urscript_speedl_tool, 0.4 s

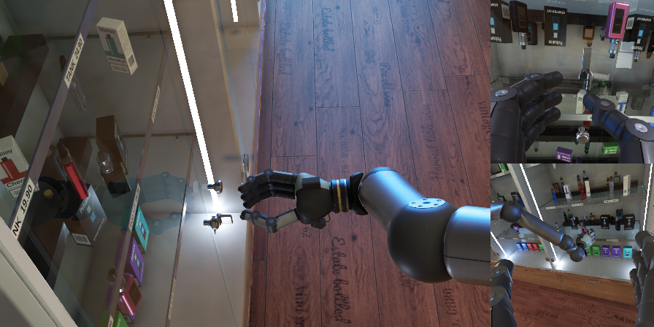R 486 615 824, -93 15 -34, -32 14 94, 126, tips 0 -75 145, 23 74 147, 0 74 147, -23 74 147. L -88 908 675, -100 8 2, -2 -1 -100, 22, tips 0 21 145, 23 -19 147, 0 -19 147, -23 -20 147. Camera 1820, -8 76 65, 99 11 0

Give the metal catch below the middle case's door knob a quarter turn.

speedl(in_tool([0.000, 0.001, 0.003, 0.00, 0.00, 0.00]), a=5) # right
rq_move(0) # right
set_thumb([0.000, 0.000, 0.000]) # right
set_index([0.000, 0.000, 0.000]) # right
set_middle([0.000, 0.000, 0.000]) # right
set_ring([0.000, 0.000, 0.000]) # right
speedl(in_tool([0.017, 0.045, 0.058, 0.06, -0.21, 0.01]), a=5) # left
rq_move(231) # left
set_thumb([0.000, -0.015, 0.001]) # left
set_index([0.000, 0.013, 0.000]) # left
set_middle([0.000, 0.013, 0.000]) # left
set_ring([0.000, 0.013, -0.002]) # left
